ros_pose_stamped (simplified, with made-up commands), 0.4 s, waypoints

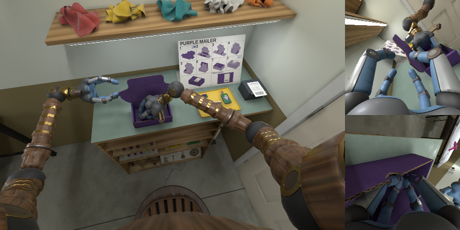R 604 106 883, 3 68 -73, 61 57 56, 0, tips 0 -7 178, 9 2 180, -1 9 180, -10 0 179. L 685 219 1046, 5 -100 -3, -100 -5 1, 60, tips 0 40 179, 40 0 179, 0 -40 179, -40 0 179. Base. Head -7 57. Camera 104 -6 1643, 53 -7 -84, -13 -99 0
right_pose: {position: {x: 0.6044, y: 0.1058, z: 0.8830}, orientation: {x: -0.302, y: -0.879, z: -0.353, w: 0.107}}
right_gripper: {position: 0.0000}
right_thumb: {thumb_x: 0.0000, thumb_y: -0.0072, thumb_z: 0.1785}
right_index: {index_x: 0.0092, index_y: 0.0015, index_z: 0.1802}
right_middle: {middle_x: -0.0010, middle_y: 0.0092, middle_z: 0.1803}
right_ring: {ring_x: -0.0102, ring_y: 0.0005, ring_z: 0.1793}
left_pose: {position: {x: 0.6848, y: 0.2188, z: 1.0456}, orientation: {x: 0.521, y: -0.491, z: 0.505, w: 0.482}}
left_gripper: {position: 0.0595}
left_thumb: {thumb_x: 0.0000, thumb_y: 0.0395, thumb_z: 0.1785}
left_index: {index_x: 0.0402, index_y: 0.0001, index_z: 0.1790}
left_middle: {middle_x: -0.0003, middle_y: -0.0396, middle_z: 0.1787}
left_ring: {ring_x: -0.0403, ring_y: -0.0005, ring_z: 0.1789}
base: {forward: 0.0000, left: 0.0000, turn_left: 0.000}
head: {pan: -0.128, tilt: 0.998}

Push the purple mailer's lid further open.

right_pose: {position: {x: 0.6053, y: 0.1041, z: 0.8760}, orientation: {x: -0.303, y: -0.881, z: -0.347, w: 0.105}}
right_thumb: {thumb_x: 0.0000, thumb_y: 0.0219, thumb_z: 0.1568}
right_index: {index_x: -0.0359, index_y: 0.0000, index_z: 0.1426}
right_middle: {middle_x: -0.0002, middle_y: -0.0354, middle_z: 0.1426}
right_ring: {ring_x: 0.0325, ring_y: -0.0004, ring_z: 0.1444}
left_pose: {position: {x: 0.6897, y: 0.1522, z: 1.0450}, orientation: {x: 0.521, y: -0.493, z: 0.506, w: 0.480}}
left_thumb: {thumb_x: 0.0000, thumb_y: 0.0399, thumb_z: 0.1786}
left_index: {index_x: 0.0402, index_y: 0.0001, index_z: 0.1785}
left_middle: {middle_x: 0.0000, middle_y: -0.0399, middle_z: 0.1787}
left_ring: {ring_x: -0.0404, ring_y: -0.0004, ring_z: 0.1790}
base: {forward: 0.0000, left: 0.0000, turn_left: 0.001}
